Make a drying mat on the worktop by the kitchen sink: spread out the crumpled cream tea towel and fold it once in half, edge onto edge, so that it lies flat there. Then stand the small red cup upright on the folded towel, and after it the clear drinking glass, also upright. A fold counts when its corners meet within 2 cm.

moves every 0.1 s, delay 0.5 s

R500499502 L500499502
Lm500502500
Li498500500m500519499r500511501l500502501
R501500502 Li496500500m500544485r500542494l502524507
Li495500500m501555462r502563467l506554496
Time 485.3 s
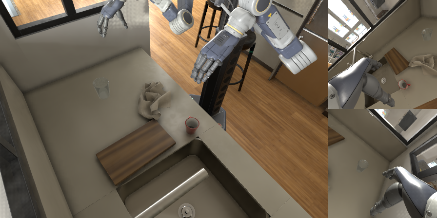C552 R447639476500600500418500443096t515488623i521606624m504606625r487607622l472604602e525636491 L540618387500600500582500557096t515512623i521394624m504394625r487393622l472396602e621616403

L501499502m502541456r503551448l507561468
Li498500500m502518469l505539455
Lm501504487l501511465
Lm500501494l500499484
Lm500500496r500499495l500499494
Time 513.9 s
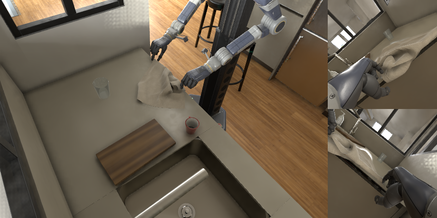C552 R493705506462582458445443439027t515517624i515576625m506543574r490540566l478539560e571640594 L535702446457588479579548539028t515483625i515424625m506457575r490460566l478461559e642638494

L491501498t500499500
L493500497t500497500i500501500
Ri500498499 L496499497t500492499i500507500m500500498r500500498l501499499
L498498498t500495500i500504500m500500499r500500499l501500500
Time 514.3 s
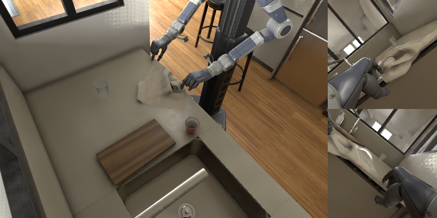C552 R493705506461582458445443439027t515517624i515576626m506543574r490540566l478539560e572640593 L534703446448582475573558536028t515483625i515424625m506457575r490460566l478461559e643639489

L498498498t500497500i500504500
L498498498m500500501r500500501l500500501
R500501501 L498498499t500495499i500506499m500499500r499500500l500500499
L499498499t501487497i501512497m500500497r500500497l500500498
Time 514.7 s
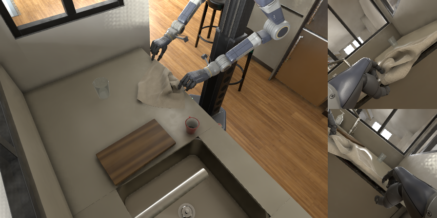C552 R493705506461582458445443439027t515517624i515576626m506543574r490540566l478539560e572640593 L531703445449582475574557536024t515480624i516426625m506457574r490460566l479461559e641641489

Ri500498500 L499498499t501483496i501516496
Ri499498500 L500498500i501513497m500500497r500500497l501500497
L501497501t501491497i501508498m500500497r500500497
L501497501t501491498i501505499m500500497r500500497l501499498
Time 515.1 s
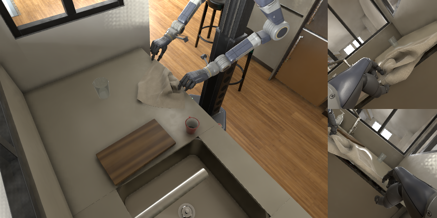C552 R493705506461582458445443439027t515517624i515576625m506543574r490540566l478539560e572640593 L530702444449582475574557536015t515474624i516432625m506456573r490460566l479461559e641641489

L501497500i500504499m500500497r500500497l500500498
L501498500t500493498i500505499m500500497r500500497l500500498
L501498501t500492498i501507498m500500497l500500498
L501498501m500500497r500499498l500499498
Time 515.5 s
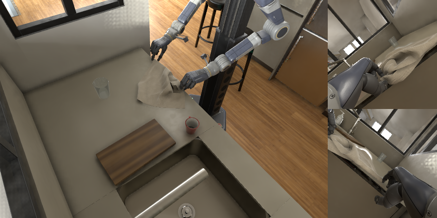C552 R493705507461582458445443439028t515517624i515577625m506543574r490540566l478539560e572640593 L530701444449582475574557536000t516462621i517446621m506456569r490460561l479461556e641641489

L502497501t500491498i501508498
Ri501498500 Lt500490497m500499498r500499499l500499499
L500499500i502509497r499499499l500499499
Lt501489496i502510496m500499499
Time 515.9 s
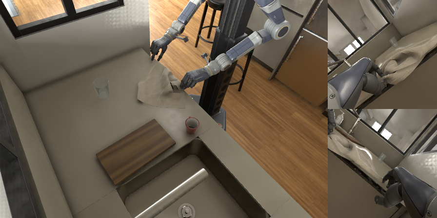C552 R493705506461582458445443439027t515517624i514576625m506543574r490540566l478539560e572640593 L531701445449582475574557536000t516461622i517446622m506456566r490460559l479461553e642640489

Lr500499499l500499499
L500497500r500499499
L500492500
L500489500r500499499
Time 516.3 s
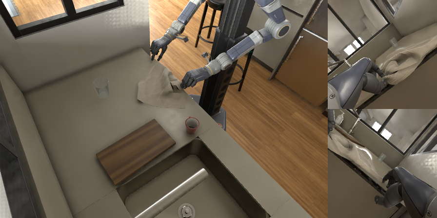C552 R493705507461582458445443439027t515517624i515576625m506543574r490540566l478539560e572640593 L531700445449582475574557536000t516461623i517446623m506455563r490459557l478459552e642639489

L500489500
Ri500497500 L500492500
hold
hold
hold
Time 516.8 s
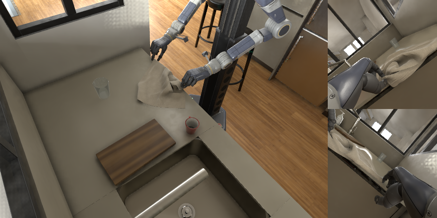C552 R493705507461582458445443440027t515517624i515576625m506543574r490540566l478539560e572640593 L531697445449582475573557536000t516461623i517446623m506455563r490458556l478458551e643639490

hold
Ri500498500
L499500500
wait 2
L499500499
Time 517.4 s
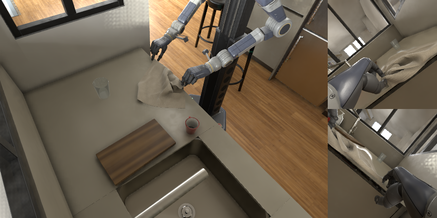C552 R493705507461582458445443440027t515517624i515576625m506543574r490540566l478539560e572640593 L531695445449582475574557536000t516461623i517446623m506455563r490457556l478458551e643638491

L496501497501499497500
L493502494502499495500
L490503492502500495500
L489506492502501496500
L491507493
L494505495501500499500
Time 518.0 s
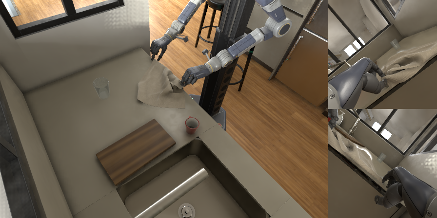C552 R493705507461582458445443440027t515517624i515576625m506543574r490540566l478539560e572640593 L531695444449582475574557536000t516461623i517446623m506455563r490457556l478458551e642639492

L497502498t500493498i501506498m500500502r500501502l500501501
L499499500t499501501i499499501m500501505r500501504l501502505
L500498502t499506502i499494502m500503508r500502508l500501505
L501498502t499509502i498491502m500501508r500501505l501501507
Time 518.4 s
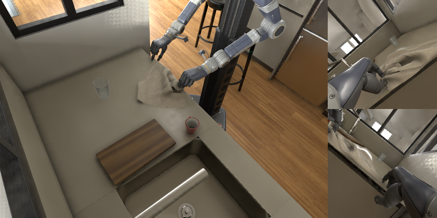C552 R493705507461582458445443439027t515517624i515576625m506543574r490540566l478539560e572640593 L526698441455586477578551538000t516461623i517446623m506455563r490457556l478458551e637643491

L502498502m500500506
L502498502t500505500r500500502l501501503
L503498502t500504500i500497500m500500502
R500500500 L503498502i500498500r500500502
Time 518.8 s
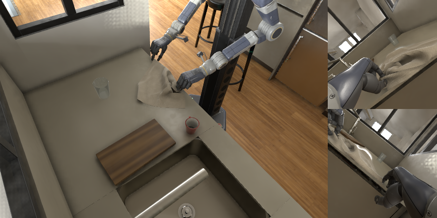C552 R493705507461582458445443440027t515517624i515576626m506543574r490540566l478539560e572640593 L525698440455587478578550538000t516461623i517445624m507456566r490459559l478460554e636644491

R500498499i500498499 L502497502t500504500i500496500r500500502
R500495497 L502497502
R499489494501500499500 L503498503t500505500i500495500
R497484491502500499500i500501500 L503498503t500503500i500497500
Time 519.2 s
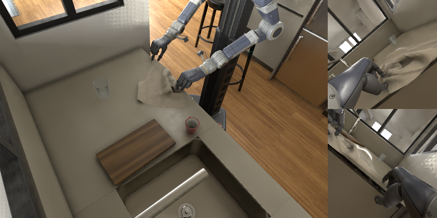C552 R493705507461582458445443440027t515517624i515576626m506543574r490540566l478539560e572640593 L526697441455587478578550538008t515470625i515437626m507457573r490460564l479461559e637643492

R497484490502500499500i500502501 L504498503t500505500i500494500
R497487492501500499500 L504498503t500503500i499497500
R498493496 L503497503t500506500i499494500
L503498503i500496500
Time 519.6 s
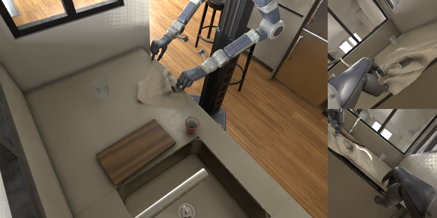C552 R493704506462582458444443439026t515517624i515574625m506543574r490540566l478539560e572640593 L527696442455587478578550538014t515474625i515433626m507457574r490460566l479461559e638642493

L502499502
hold
hold
hold
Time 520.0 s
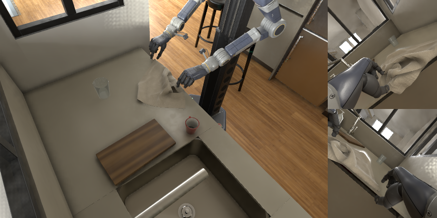C552 R492698502463584460443446438028t515517624i515577626m506543574r490540566l478539560e572640593 L528695443455587478578550538021t515479625i515427626m507457574r490460566l479461559e639640494

R501505499499500501500 L502500503498500503500t500507500i500493500
R501511498498500501500 L504500506497500506500t500508500i500492500
R500513499498500501500 L506502510495500510500
R500512500499500501500 L507505512494500513500
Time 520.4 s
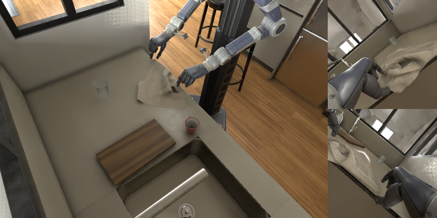C552 R492697502463584460443446438028t515517624i515577626m506543574r490540566l478539560e572640593 L529695444455587478578550538027t515482625i515424626m507457574r490460566l479461559e640640495

R501511500 L507511513493500514500
R502508500 L506515512493500514500
R505505503 L503517509493500514500
R507502505 L500518506494500512500e485514487
